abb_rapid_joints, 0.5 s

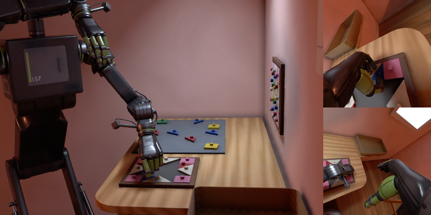R joints 118 6 -81 97 -99 99 -90, 420 76 1197, 0 0 -100, 100 0 0, 96, tips 15 -12 123, 21 106 124, 4 106 125, -13 107 122, -28 104 102. L joints 26 26 -31 93 31 -66 6, 532 162 798, 0 0 -100, -91 41 0, 15, tips 17 -26 106, 17 -68 108, 6 -43 73, -10 -41 63, -22 -40 57. Torso joints 441. Base. Camera 1556 -438 1311, -81 54 -23, 56 83 -6
T_ROB_R: MoveAbsJ [117.5,5.6,-81.5,96.7,-98.6,98.6,-90.3], vmax, fine, tool0;
T_ROB_R: g_MoveTo 96.0;
T_ROB_R: Set_thumb [14.9,-12.0,123.1];
T_ROB_R: Set_index [21.1,105.6,124.2];
T_ROB_R: Set_middle [3.9,106.3,125.3];
T_ROB_R: Set_ring [-12.6,106.7,121.6];
T_ROB_R: Set_little [-28.2,104.3,102.2];
T_ROB_L: MoveAbsJ [26.2,26.1,-30.8,93.1,31.3,-65.9,6.0], vmax, fine, tool0;
T_ROB_L: g_MoveTo 14.6;
T_ROB_L: Set_thumb [17.4,-25.8,106.5];
T_ROB_L: Set_index [17.1,-67.6,108.0];
T_ROB_L: Set_middle [5.9,-43.2,73.2];
T_ROB_L: Set_ring [-9.8,-41.3,63.4];
T_ROB_L: Set_little [-22.0,-40.5,56.9];
Set_torso [440.6];
Set_base [0.0,0.0,0.0];

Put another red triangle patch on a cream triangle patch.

T_ROB_L: MoveAbsJ [17.5,36.4,-25.2,108.8,36.0,-69.6,8.5], vmax, fine, tool0;
T_ROB_L: g_MoveTo 14.4;
T_ROB_L: Set_thumb [17.4,-25.9,106.4];
T_ROB_L: Set_index [17.1,-67.4,108.1];
T_ROB_L: Set_middle [5.8,-43.5,73.5];
T_ROB_L: Set_ring [-9.7,-40.2,65.9];
T_ROB_L: Set_little [-21.1,-39.5,59.2];
Set_base [0.1,-0.1,0.0];
